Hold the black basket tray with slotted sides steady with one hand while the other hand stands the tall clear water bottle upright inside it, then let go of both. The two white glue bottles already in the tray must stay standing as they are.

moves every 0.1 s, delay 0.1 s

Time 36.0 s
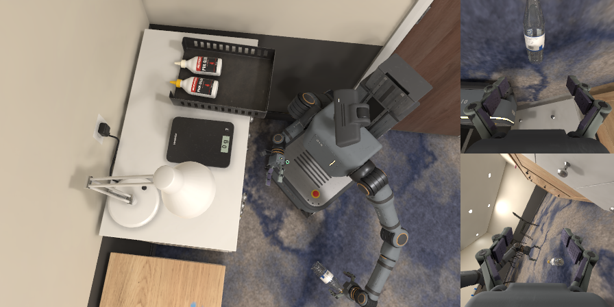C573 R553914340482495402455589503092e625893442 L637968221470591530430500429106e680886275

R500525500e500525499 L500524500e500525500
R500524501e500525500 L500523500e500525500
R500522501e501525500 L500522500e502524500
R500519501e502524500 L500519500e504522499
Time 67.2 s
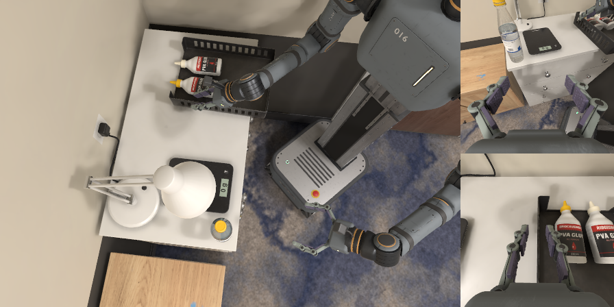C573 R471763378425564513517500599034e575735424 L549746273418547533537500593102e663729299

R494514502
hold
R500502501
hold
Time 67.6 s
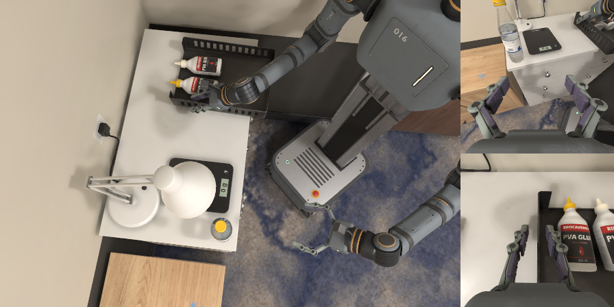C573 R468768379424564513516500599034e573735425 L549746273418547533537500593102e663729299

R501500501500500500466
hold
hold
hold
hold
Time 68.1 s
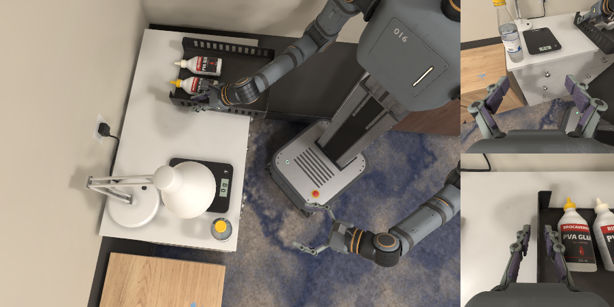C573 R468768379424564513516500599021e573735425 L549746273418547533537500593102e663729299

hold
hold
hold
R500499499
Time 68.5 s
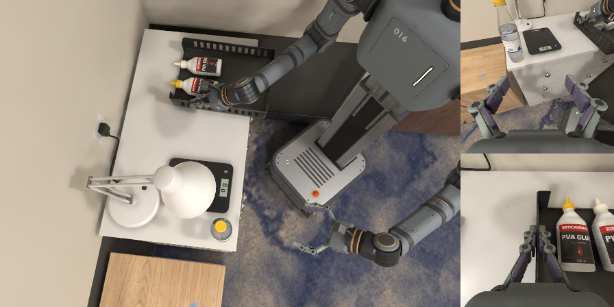C573 R469768379425564513516499599003e573735425 L549746273418547533537500593102e663729299

R500498495499499501500
R499498490498498501500
R497498482498496501500
R496498476498494501500
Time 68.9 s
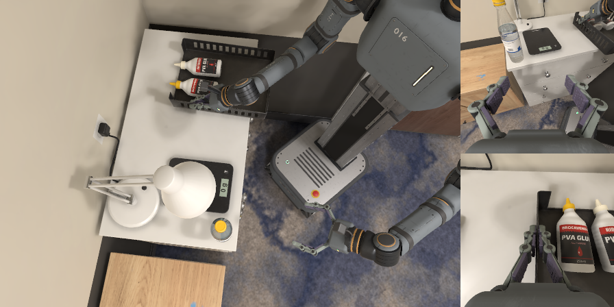C573 R468768377425564513515498599003e573736423 L549746273418547533537500593102e663729299

R495498471498492501500
R494498469498492501500
R494498468498491500500
R495499470498492500500
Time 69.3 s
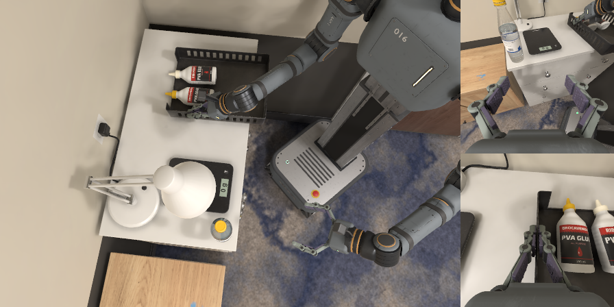C573 R466768368424564507507498600003e573736415 L549746273418547533537500593102e663729299

R496499473498492500500
R497499476497493500500
R497498480497494500500
R498498482498495500500
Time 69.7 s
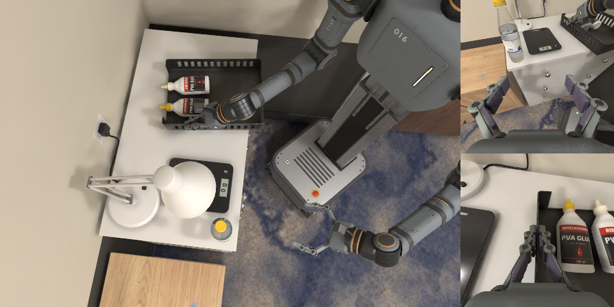C573 R464768358423564500497498600003e571736409 L549746273418547533537500593102e663729299

R498499486498496500500
R499499489498496500500
R499499491
R500499493498497500528
